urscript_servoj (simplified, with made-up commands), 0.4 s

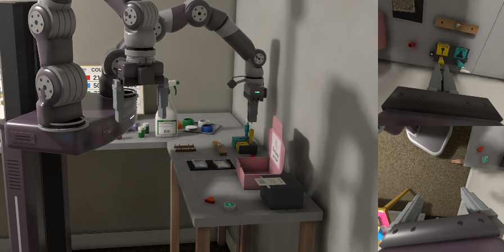R joints 19 -8 12 122 0 55 31, 309 -274 1007, -1 0 -100, 77 64 0, 94. L joints 31 42 19 71 0 48 -8, 479 439 834, 0 0 -100, -39 92 0, 8. Torso joints 624. Base. Camera 692 -1314 1288, -24 93 -27, 97 25 1
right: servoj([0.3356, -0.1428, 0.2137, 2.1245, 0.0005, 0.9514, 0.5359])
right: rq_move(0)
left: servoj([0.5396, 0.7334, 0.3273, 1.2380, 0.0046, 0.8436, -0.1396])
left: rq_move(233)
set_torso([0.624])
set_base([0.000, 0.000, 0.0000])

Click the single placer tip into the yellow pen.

left: servoj([0.5395, 0.7405, 0.3311, 1.2352, 0.0050, 0.8323, -0.1398])
left: rq_move(255)
set_base([0.000, 0.000, -0.0001])
